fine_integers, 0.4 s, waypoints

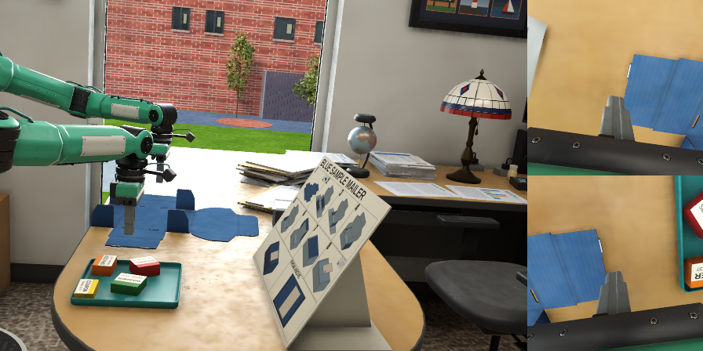R 572 -253 54, 0 1 -100, -13 -99 -1, 0. L 640 255 53, 0 0 -100, -13 -99 0, 0. Base. Camera 629 -1559 502, 19 96 -22, 98 -17 9
57224,-25284,5384,-31289,1998,-28,0,64030,25539,5314,-31330,2067,-73,0,0,0,0

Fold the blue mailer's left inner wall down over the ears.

57119,-25351,3611,-31293,1990,26,48,64022,25734,3615,-31328,2072,-45,0,-3,8,0
